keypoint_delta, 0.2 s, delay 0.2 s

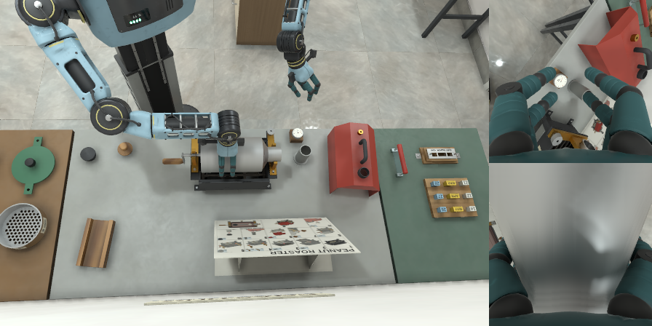R 17 1042 415, 0 100 -1, -4 1 100, 112, tips 19 -67 129, 19 70 128, -19 69 128, -19 -68 129. L 303 1004 653, 44 85 -27, 61 -51 -61, 34, tips 19 25 131, 19 -25 132, -19 -25 131, -19 25 131. Base. Camera 2026, 7 93 35, 100 -8 0

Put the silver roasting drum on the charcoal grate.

R500500501500500519501499480t500504502i500492503m500492503r500507503 L485502498502497498497502503t500502500i500498500m500498500r500502500 B500500500
